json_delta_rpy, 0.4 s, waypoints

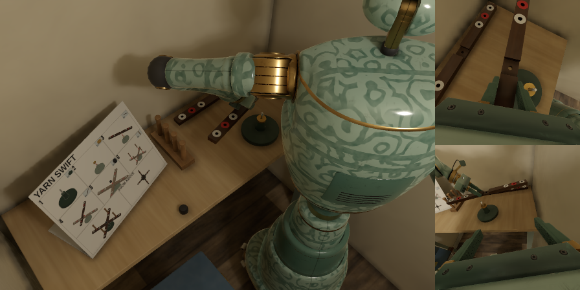R 289 -106 224, 50 71 -49, 82 -57 0, 110. L 365 278 128, 48 -31 -82, -54 -84 0, 36. Base. Camera -690 325 1261, 60 4 -80, 7 -100 0

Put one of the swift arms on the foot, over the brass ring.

{"right": {"position": {"x": 0.1, "y": -0.4, "z": 0.0}}, "left": {"position": {"x": -63.6, "y": -70.9, "z": 31.7}, "rotation": {"roll": -0.4, "pitch": 0.0, "yaw": 19.0}, "grip": 0.23}}
